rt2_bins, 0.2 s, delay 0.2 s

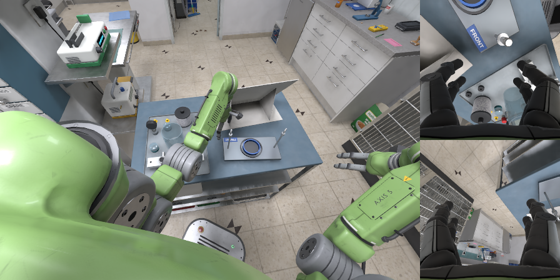R 493 -351 281, 41 -15 -90, 3 99 -15, 126, tips 18 -74 147, 18 74 147, -18 74 147, -18 -74 147. L 548 177 149, 0 0 -100, -100 8 0, 96, tips 19 56 147, 18 -56 146, -18 -56 146, -18 56 147. Base. Head 24 57. Camera 96 29 773, 49 22 -84, 41 -91 0

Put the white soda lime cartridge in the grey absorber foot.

0 128 128 128 128 128 128 0 128 128 128 128 128 128 128 128 128 128 128 128 137 170 129 128 128 128 61 128 128 128 128 128 128 128 128 128 128 128 128 128 128 128 128 128
